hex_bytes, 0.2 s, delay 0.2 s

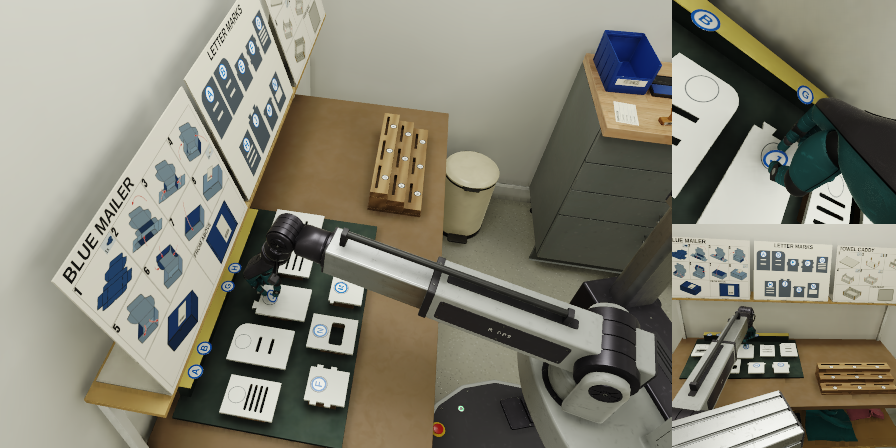R -136 1072 727, 28 96 -8, -92 29 27, 2, tips 15 33 121, 16 62 122, 7 36 87, -9 31 78, -18 32 70. Base. Camera 1139, 2 75 67, 100 -3 0

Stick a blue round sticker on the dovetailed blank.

80483281D800800800FAF800800800800800800800800800800800800800800800800800800
